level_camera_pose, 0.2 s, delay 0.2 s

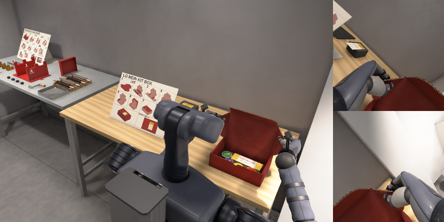R 541 692 983, -15 26 95, 99 -1 16, 0, tips 14 39 124, 19 51 124, 3 51 125, -12 51 122, -28 51 109. L 301 693 1146, 94 26 21, 22 0 -98, 0, tips 15 -39 124, 17 -51 125, 4 -51 125, -13 -52 121, -29 -51 109. Base. Camera 1696, 1 50 87, 100 -2 0
R635673496485526595599499516000t500500500i500500500m500500500r500500500l500500500 L575673537594526521522500402000t500500500i500500500m500500500r500500500l500500500 B500500500

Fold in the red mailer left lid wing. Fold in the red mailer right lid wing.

R629673498506526596600500493000t503525489i501488494m502491495r501495498l500499500 L579673532587526542544500410000t503475489i503515493m501508496r501501499l501502500
